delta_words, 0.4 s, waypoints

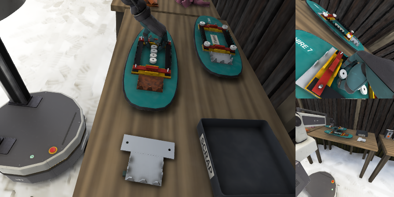R 74 435 710, 0 100 0, 100 0 -8, 34, tips 15 23 122, 24 71 123, 7 73 123, -9 31 76, -18 31 67. Base. Camera 1338, 8 73 68, 99 -10 0

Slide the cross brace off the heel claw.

R up 16t500499500i500500500m500500500r500500501l500501503 B500500500
